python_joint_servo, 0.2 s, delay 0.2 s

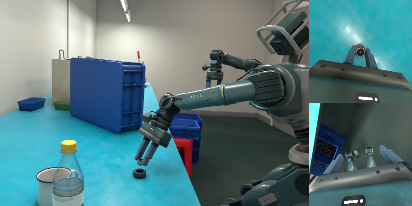R joints 101 28 -83 97 -79 101 -109, 441 -83 217, 0 0 -100, 0 -100 0, 110. L joints 71 111 -89 106 64 -62 85, 279 664 61, 16 44 -88, 98 -20 8, 29. Torso joints 253. Camera -270 1255 405, 64 -75 -18, -75 -66 6
right.servo_j([1.762, 0.482, -1.444, 1.696, -1.372, 1.761, -1.897])
right.gripper.move(0.110)
left.servo_j([1.241, 1.934, -1.559, 1.843, 1.110, -1.084, 1.491])
left.gripper.move(0.029)
torso.move(0.253)

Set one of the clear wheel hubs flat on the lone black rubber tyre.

left.servo_j([1.219, 1.900, -1.596, 1.824, 1.080, -1.048, 1.532])
left.gripper.move(0.024)
